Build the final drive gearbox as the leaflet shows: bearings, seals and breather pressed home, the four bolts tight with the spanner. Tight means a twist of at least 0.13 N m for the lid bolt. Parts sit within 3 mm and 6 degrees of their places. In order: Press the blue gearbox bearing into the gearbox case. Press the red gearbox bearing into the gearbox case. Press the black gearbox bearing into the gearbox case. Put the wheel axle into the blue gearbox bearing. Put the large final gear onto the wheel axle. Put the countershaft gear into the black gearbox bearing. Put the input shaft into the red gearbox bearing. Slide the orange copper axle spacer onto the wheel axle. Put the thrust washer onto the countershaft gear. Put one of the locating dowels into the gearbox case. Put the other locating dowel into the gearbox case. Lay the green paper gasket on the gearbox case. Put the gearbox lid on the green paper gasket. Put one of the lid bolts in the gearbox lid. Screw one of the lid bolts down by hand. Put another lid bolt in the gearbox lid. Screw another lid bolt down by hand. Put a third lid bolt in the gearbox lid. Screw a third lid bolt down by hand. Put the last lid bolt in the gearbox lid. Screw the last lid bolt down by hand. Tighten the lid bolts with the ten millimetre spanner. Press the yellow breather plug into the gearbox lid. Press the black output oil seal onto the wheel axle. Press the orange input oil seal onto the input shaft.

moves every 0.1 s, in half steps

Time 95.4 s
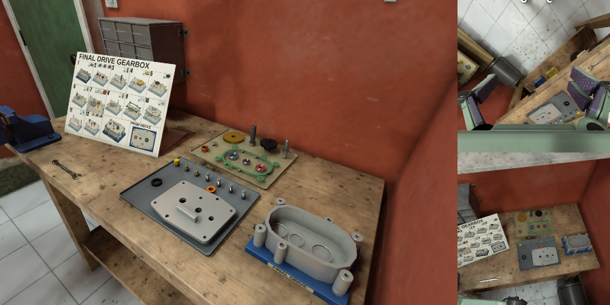C532 R398550310500600500479500598120e341533365

hold
R500496500
R500484500e500484500
R500470500e500468500
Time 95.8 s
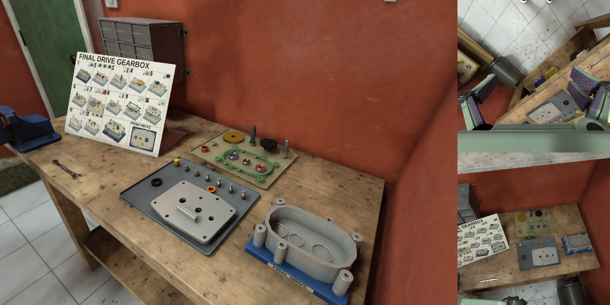C532 R398548310500600500479500598120e341532364

R500458500e500460500
R500448500e501454496
R500452500e500456497
R500460500e500460500
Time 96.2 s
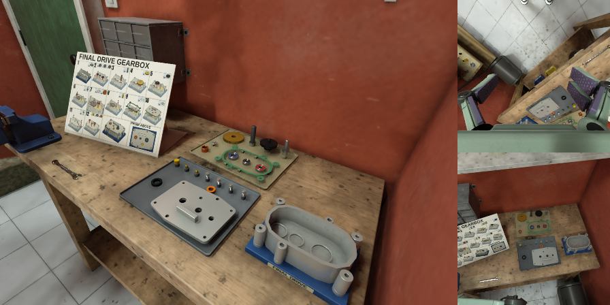C532 R398537310500600500479500598120e341522364

R500460500e500462500
R500460500e500462500
R500464500e500462500
R500462500e500460500
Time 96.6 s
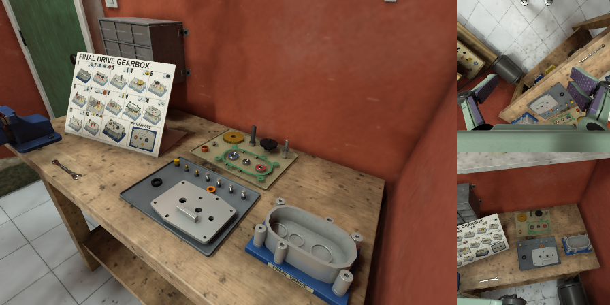C532 R398529310500600500479500598120e341514364

R500462500e500462500
R500466500e500464503
R500476500e500466506
R500490500
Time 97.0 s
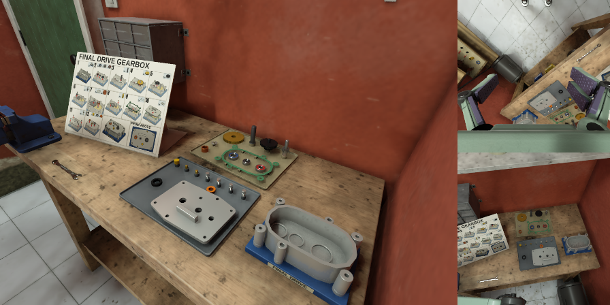C532 R398522310500600500479500598120e341506365

hold
hold
hold
hold
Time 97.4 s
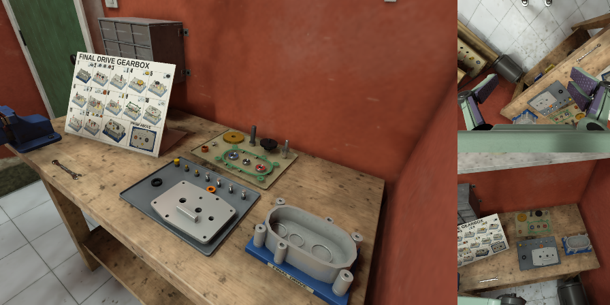C532 R398522310500600500479500598120e341505365

R503508500500492500500
R508522500500482500460
R514554500500470500460
R520580500500462500460e504528521
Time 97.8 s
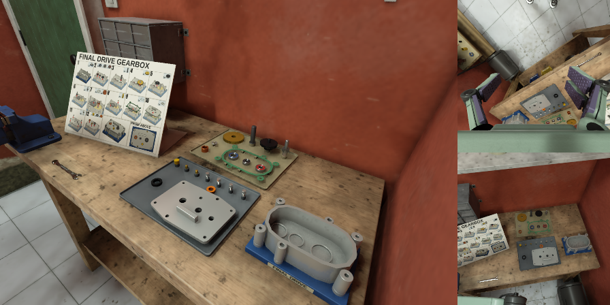C532 R400531310500600501463499593110e340506366

R521582505500458500460e514542526
R521572510500458500460
R519544523499462499460
R519520537499464499460
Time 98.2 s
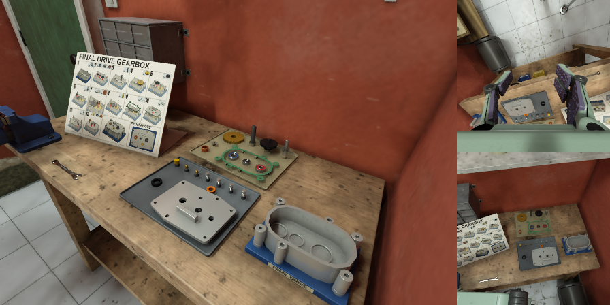C532 R404544314500600500436500577074e341512370

R522520551500458500467
R522532554500454500500e493530521
R519534546500458500500e498534521
R516528534500468500500
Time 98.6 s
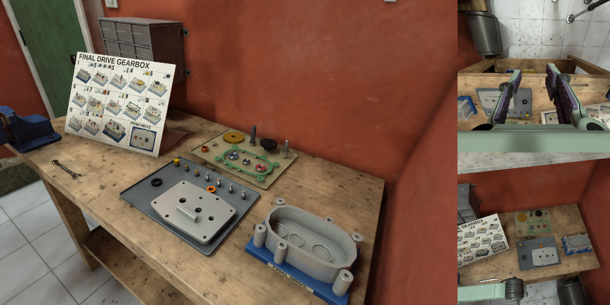C532 R409550324500600500415500553046e338516373

R510514519500482500500
hold
hold
hold
B502499501
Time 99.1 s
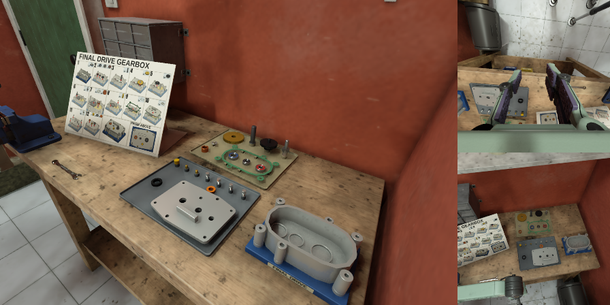C532 R409551326500600500413500549046e338517374

B508497503
B516494505
B525490508
B533487512
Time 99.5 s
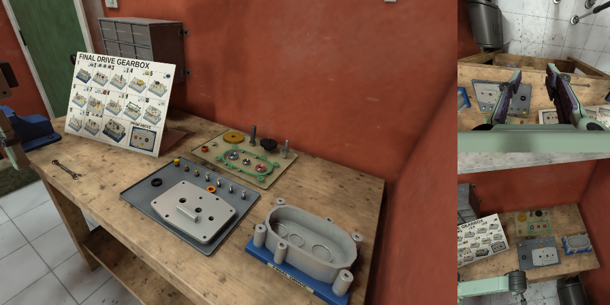C532 R417551327500600500412500547046e343517374

B540485515
R501502501 B545483516
B552480518
B556479520
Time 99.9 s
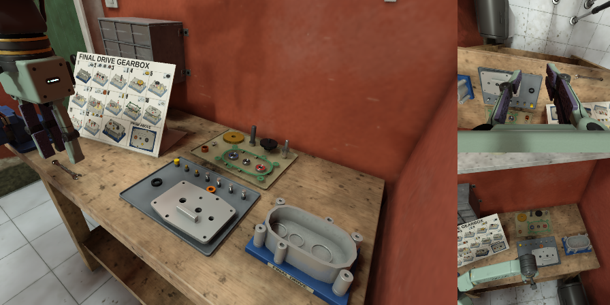C532 R437551333500600500410500543046e359517375

B560477521
B563476522
B564476523
B565476523
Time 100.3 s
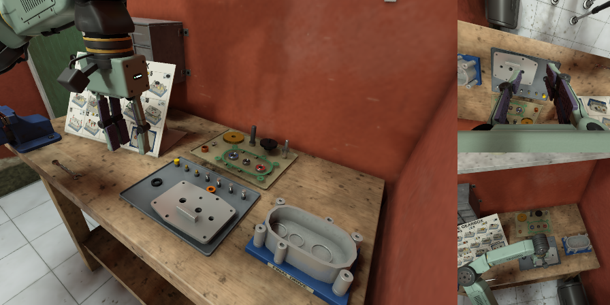C532 R463551341500600500407500536046e382517378

B563476522
B562477522
B558478521
B554480519
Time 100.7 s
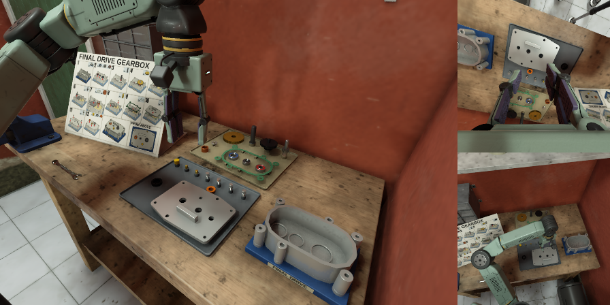C532 R487552351500600500405500530046e405517383

B549481518
B542484515
B536486513
B529489510
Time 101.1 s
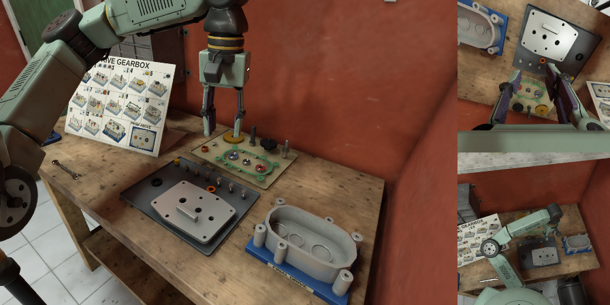C532 R503552358500600500403500526046e421517387

B521492507
B513495505
hold
hold
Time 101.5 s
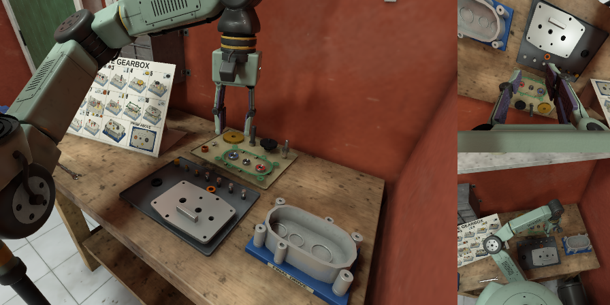C532 R507552361500600500403500525046e426517388

hold
hold
hold
hold
R500502503500498500500
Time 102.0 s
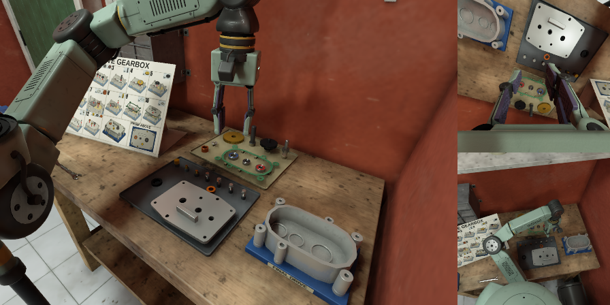C532 R507551360500600500403500525046e425517388

R501510516500488500500
R504518535500474500500
R510530557500456500500
R514544575500438500500
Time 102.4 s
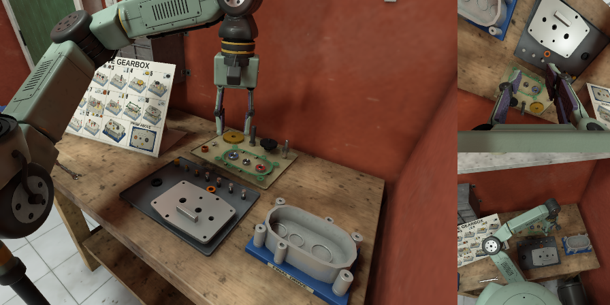C532 R508555368500600500400500505046e423518389

R517554589500426500500e494528514
R515562599501418499500e498538518
R509572599501414499500e490532515
R501574593501416499500
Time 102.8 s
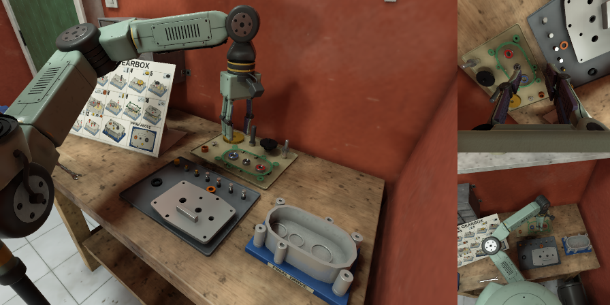C532 R511569388500600499415500448046e422524392

R498570588501420499500
R501564579500430500500
R503562558500450500500
R504560538503466500500
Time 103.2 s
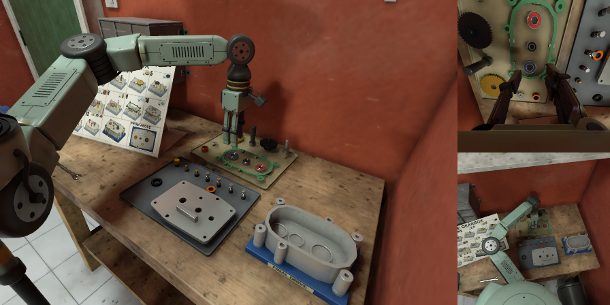C532 R511584405500600499452499412046e421529394

R502550520503482500500
R501534507501494499500
R500518500
R500506500
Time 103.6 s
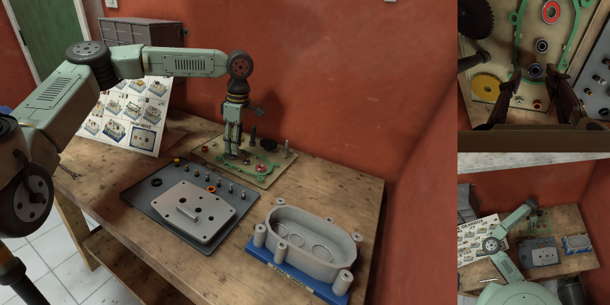C532 R511592408500600500460500409046e421532395

hold
hold
hold
R503508494500494500500
R506518492500490500500
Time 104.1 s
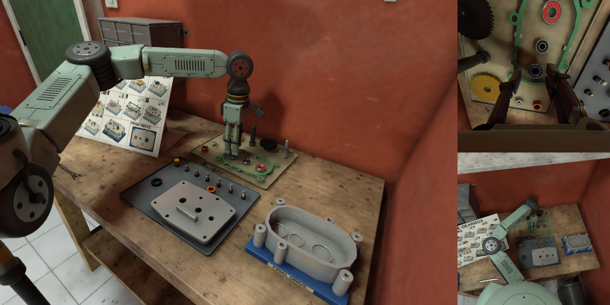C532 R511593408500600500461500408046e422532395

R506526492500492500500
R501528496
R496520501
R493510504
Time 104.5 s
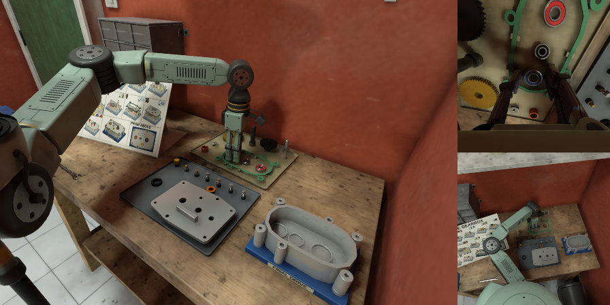C532 R512598407500600500464500407046e422534396

R491504503
R491502503
hold
hold
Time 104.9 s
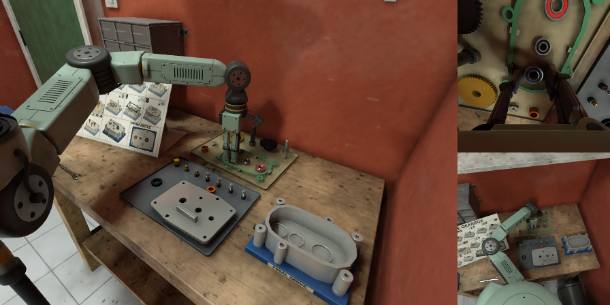C532 R510599407500600500464500407046e420535396

hold
R500500500501500501480
hold
R500500500500500500500
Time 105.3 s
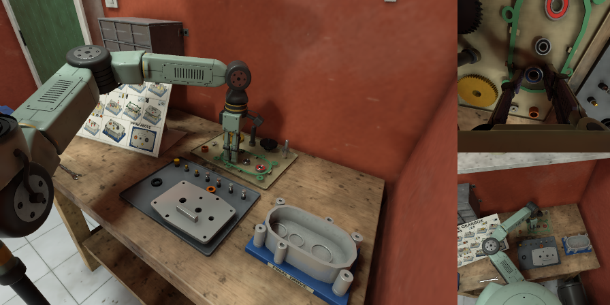C532 R510599407500600501464500407037e421535396

hold
hold
hold
hold
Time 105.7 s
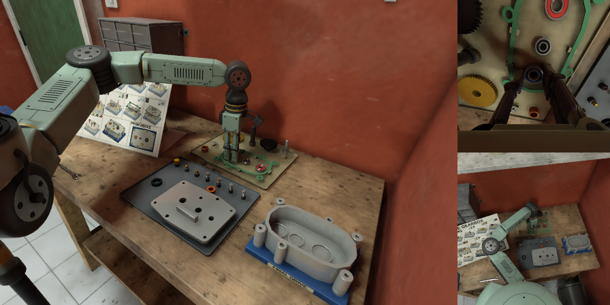C532 R510599407500600500464500407034e420535396

hold
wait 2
R500478500
R501456499
R504450487500504500500
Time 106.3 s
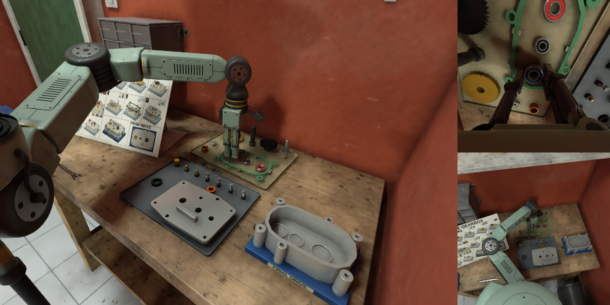C532 R510594407500600500464500407034e421532395

R512458472500510500500
R525468445500522500500
R537472417499532501500
R543482400499536501500
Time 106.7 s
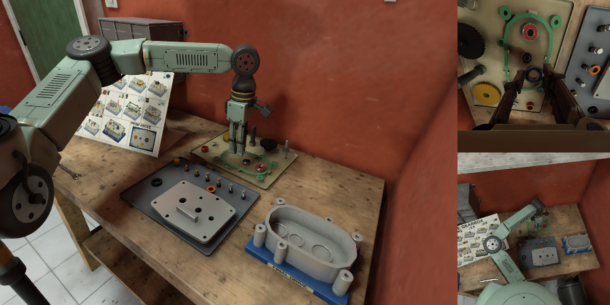C532 R515586396500600500450500413034e425529394

R547486393500540500500
R549488392500542500500
R549486392499542499500
R547484393497542500500
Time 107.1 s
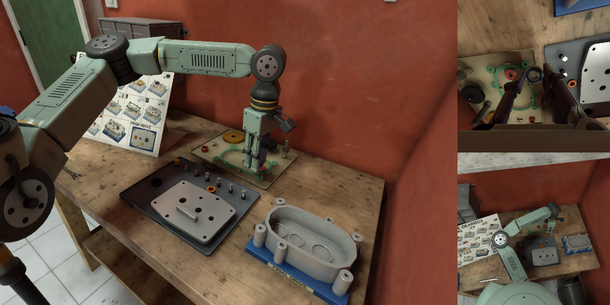C532 R526583372500600500426500433034e438527391

R546482395500542500500
R547482396500540500500
R549482395499542499500
R550482396499542499500
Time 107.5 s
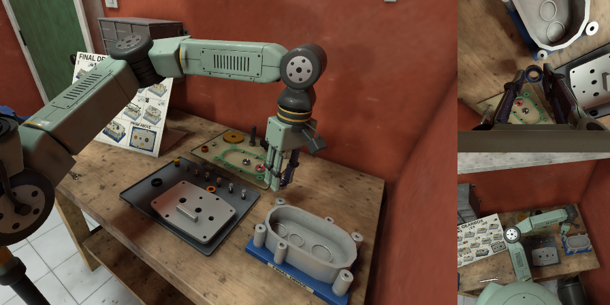C532 R537579349500600500408500460034e455526385

R549482395500542500500
R546484400500540500500
R544486405499538499500
R538496419499532499500
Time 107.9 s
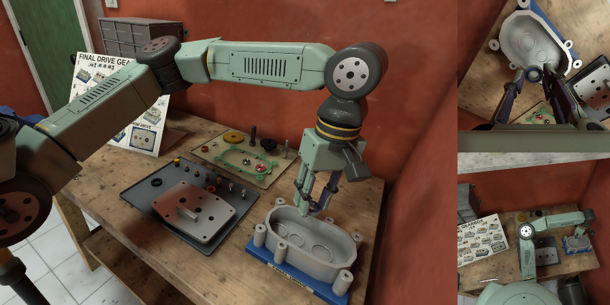C532 R548575327499600500401499490034e472526374

R529506438499526499500
R519516462499516499500
R509520483500508500500
R503512494
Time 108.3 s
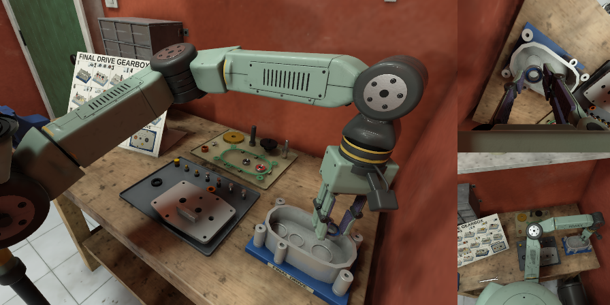C532 R552578317499600500400499504034e479528369

hold
hold
hold
hold
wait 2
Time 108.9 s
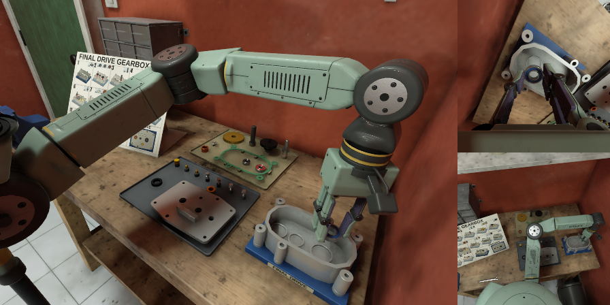C532 R552579317499600500400499504034e479528369

R499518501499500499500
R497536500
R497546500
R500546500
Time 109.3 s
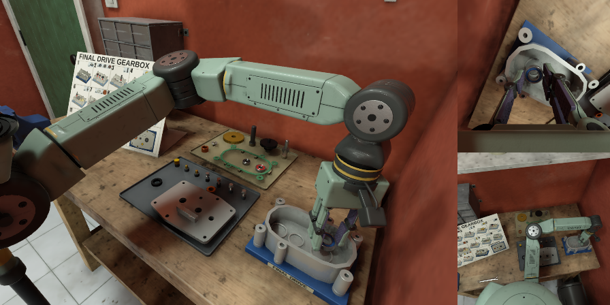C532 R552587317500600500400500504034e479531370

R500540500
R500530500
hold
R500504500
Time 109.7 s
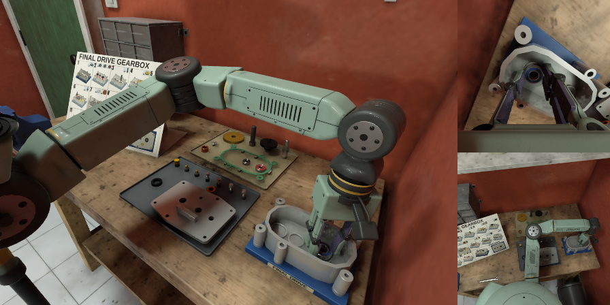C532 R552592317500600500400500504034e480534371

R500500500
hold
hold
hold
hold
hold
R501500499
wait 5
R499504499
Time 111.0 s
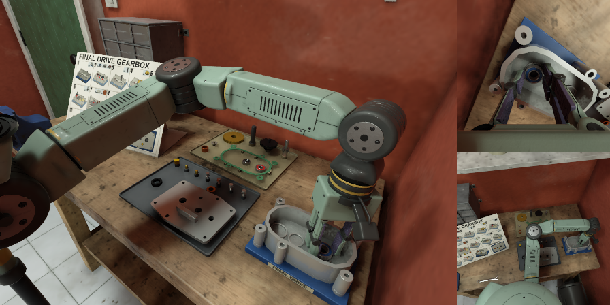C532 R552592317500600500400500504034e480534371

R499508499
R500510500
R500512500
R500512500
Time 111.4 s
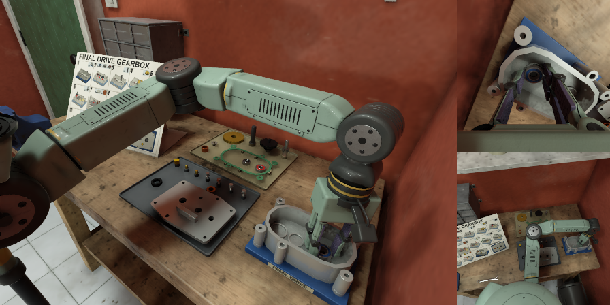C532 R552593317500600499400500504034e480535372

R500500500
hold
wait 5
R500504500
R500506500
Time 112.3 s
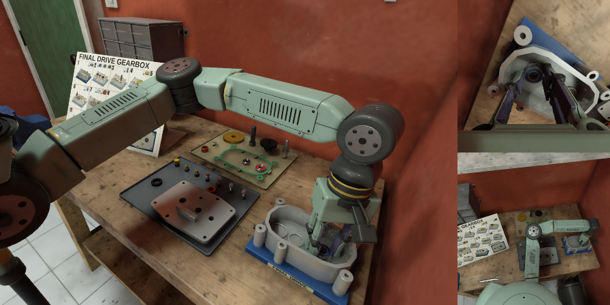C532 R552593317500600500400500504034e480535371

R500508500
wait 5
R501508499
hold
R499508499
R497508500
R499506501
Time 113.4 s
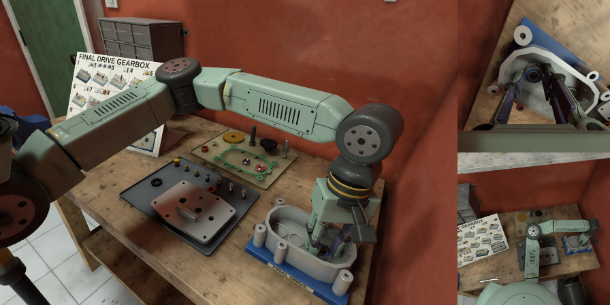C532 R552593317501600500400501504034e480535372

R500508503
hold
R501506501
hold
R504508501
R503508500
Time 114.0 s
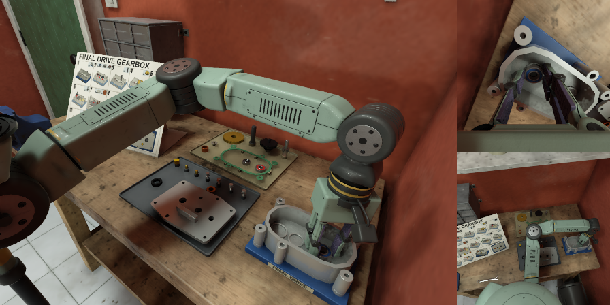C532 R552593317500600500400500504034e480535371

hold
R503508497
R501506496
hold
R499508496
hold
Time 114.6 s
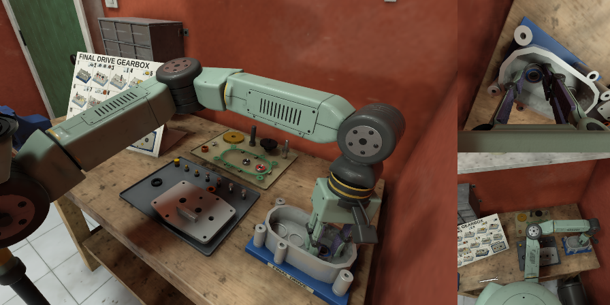C532 R552593317500600500400500503034e480535371

R497506494
R496506496
R494508497
hold
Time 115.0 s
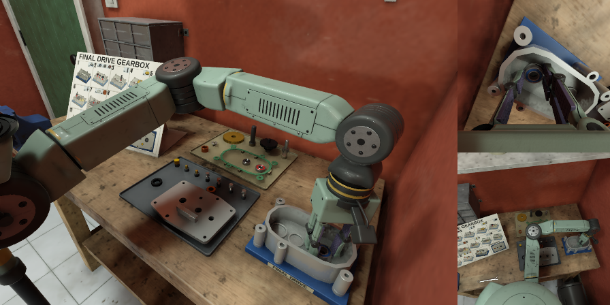C532 R552593317501600500400501504034e480535372

R494506500
hold
R493508501
R494508503
R497508503
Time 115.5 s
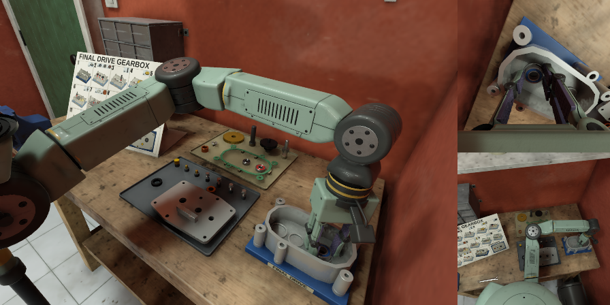C532 R552593317501600500400501504034e479535372

R496506501
hold
R499508501
hold
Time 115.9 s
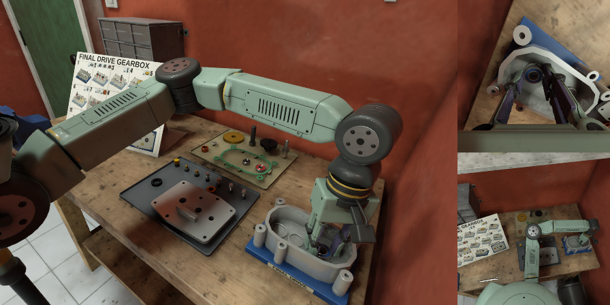C532 R552593317500600500400500504034e480535372

hold
R499506501
R500508500
R500510500500498500500
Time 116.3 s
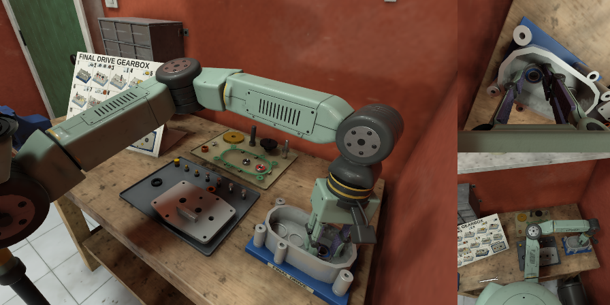C532 R552593317500600500400500504034e480535372

hold
R500512503
hold
R499510501
R500508500
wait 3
R501506501499500501500
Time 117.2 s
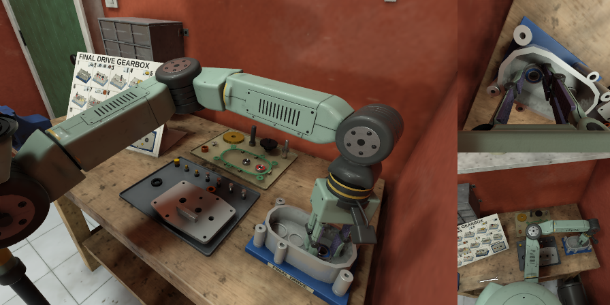C532 R552593317500600500400500503034e480535372

R500508500
R500508500500500500500
R499506499
R497508500
